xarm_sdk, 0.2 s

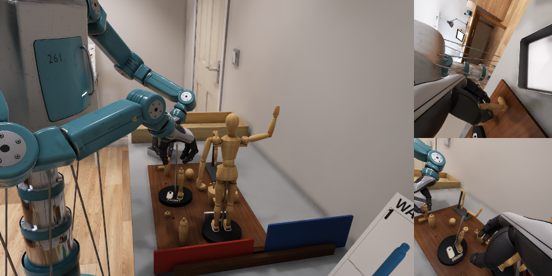R 405 20 965, -18 25 -95, 80 60 1, 39, tips 15 20 125, 23 74 126, 6 74 125. L 304 285 853, 24 -42 -87, 87 50 0, 13, tips 15 -32 125, 24 -60 126, 6 -60 126. Base. Camera 585 -727 1333, -12 92 -36, 99 15 6
right.set_servo_cartesian([405.3, 20.4, 964.8, 179.6, -17.8, 127.1])
right.set_gripper_position(341)
right.move_thumb(15.0, 20.4, 124.6)
right.move_index(23.4, 73.9, 125.6)
right.move_middle(6.1, 74.0, 125.4)
left.set_servo_cartesian([304.1, 285.1, 852.7, -179.9, 29.0, 119.9])
left.set_gripper_position(119)
left.move_thumb(15.4, -31.6, 125.4)
left.move_index(24.0, -60.1, 125.8)
left.move_middle(6.2, -59.9, 126.1)
base.move(0.0, 0.0, 0.0)

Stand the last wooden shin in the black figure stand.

right.set_servo_cartesian([400.2, -27.1, 979.0, 180.0, -18.0, 126.7])
right.set_gripper_position(342)
right.move_thumb(15.2, 20.7, 124.7)
right.move_index(23.4, 73.4, 125.5)
right.move_middle(6.1, 73.6, 125.3)
left.set_servo_cartesian([303.9, 285.0, 852.8, -180.0, 29.0, 119.9])
left.set_gripper_position(0)
left.move_thumb(15.9, -40.1, 122.3)
left.move_index(23.5, -57.7, 124.3)
left.move_middle(6.2, -57.1, 123.6)
base.move(0.1, -0.3, 0.0)
